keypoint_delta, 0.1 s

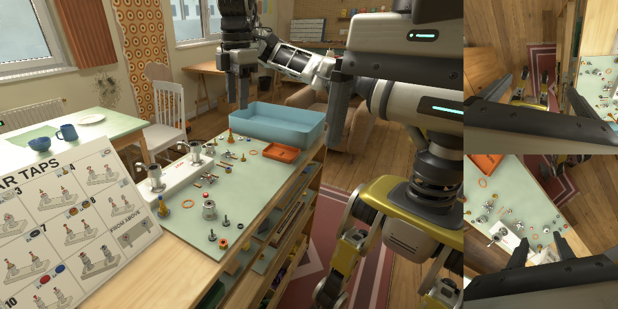R 7 180 576, 0 100 -1, 45 -1 -89, 50. L 152 123 202, 0 100 0, -63 0 78, 110. Base. Camera 513, -2 50 87, 100 4 0

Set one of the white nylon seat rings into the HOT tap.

R501506514510499489490501517 L500500500 B500500500
